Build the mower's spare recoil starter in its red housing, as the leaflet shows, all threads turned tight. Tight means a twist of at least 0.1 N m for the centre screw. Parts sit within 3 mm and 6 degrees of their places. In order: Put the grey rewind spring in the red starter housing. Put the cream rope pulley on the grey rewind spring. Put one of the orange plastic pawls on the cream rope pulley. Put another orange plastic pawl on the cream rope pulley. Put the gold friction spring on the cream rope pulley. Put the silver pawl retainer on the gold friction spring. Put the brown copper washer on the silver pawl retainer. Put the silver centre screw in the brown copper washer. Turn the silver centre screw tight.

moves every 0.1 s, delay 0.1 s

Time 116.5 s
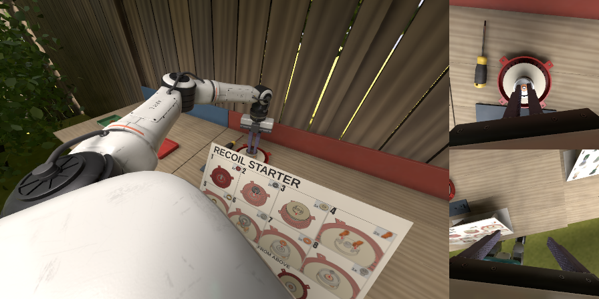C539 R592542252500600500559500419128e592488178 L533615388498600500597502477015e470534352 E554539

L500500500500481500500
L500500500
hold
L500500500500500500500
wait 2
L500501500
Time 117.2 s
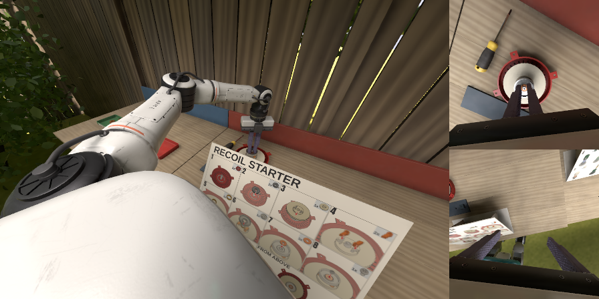C539 R592542252500600500559500419128e592488178 L533616388498600500600502504015e470534352 E554539

L500501500500500500485
hold
hold
hold
hold
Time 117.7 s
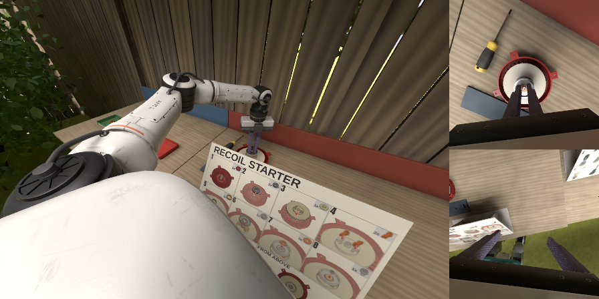C539 R592542252500600500559500419128e592488178 L533616388498600500600502504015e470534352 E554539

hold
hold
hold
L500501500499522500500
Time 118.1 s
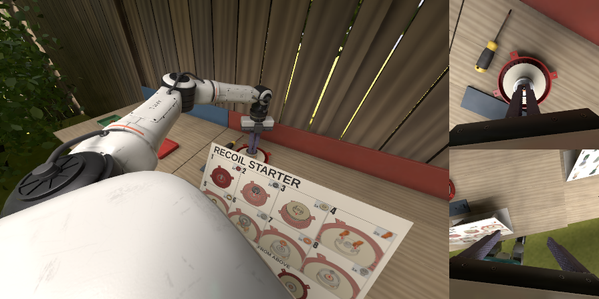C539 R592542252500600500559500419128e592488178 L533616388498600500600502504009e470534352 E554539

L500501500499544500500
L500501500499551500500
L500501500499552500500
L500502500499552500500
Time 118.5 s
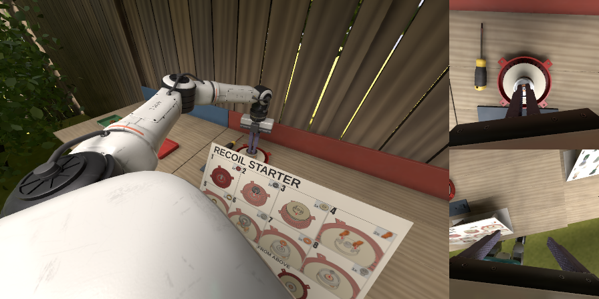C539 R592542252500600500559500419128e592488178 L533616388498600499588501453009e470535352 E554539

L500502500499551500500e502499500
L500502500499551500500
L500503500498552500500
L500503500498552500500
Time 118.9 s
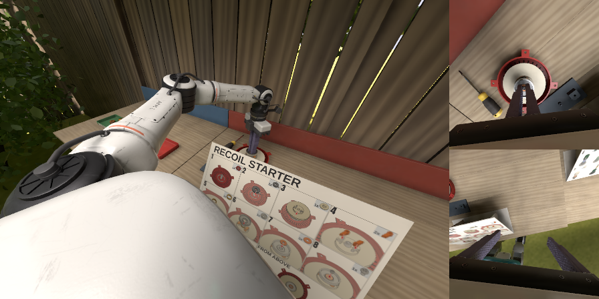C539 R592542252500600500559500419128e592488179 L533615388498600500529501404009e470535352 E554539

L500503500499551500500
L500503500499547499500
L500503500498542500500
L500503500499539500500
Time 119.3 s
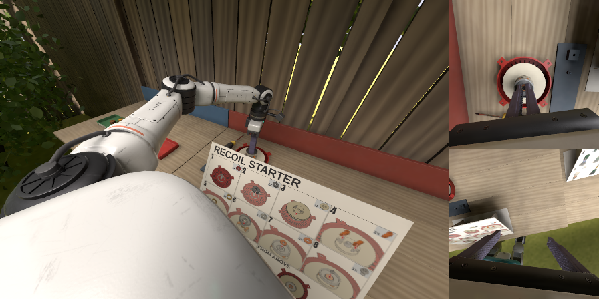C539 R592541252500600500559500419128e592488179 L533615388498600500455499411009e470536352 E554539

L500503500499539500500
L500503500499540500500e502498500
L500503500499537500500
L500502500499522500500
